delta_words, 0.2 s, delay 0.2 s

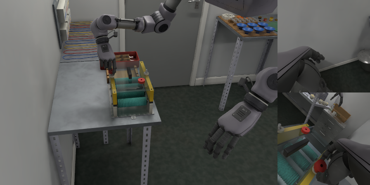R -125 651 1102, 2 100 0, 39 -1 -92, 16, tips 15 26 124, 22 68 125, 5 44 63, -12 42 56, -28 39 52. L 269 551 529, 0 100 0, 88 0 47, 96, tips 15 12 123, 26 -105 124, 5 -106 125, -16 -106 122, -40 -102 103. Base. Camera 836, 1 58 81, 100 -2 0

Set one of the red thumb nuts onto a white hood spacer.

R down 5 tipaway 0 open 1t500499500i500501500m500500500r500500500l500500500 L right 0 B500500500
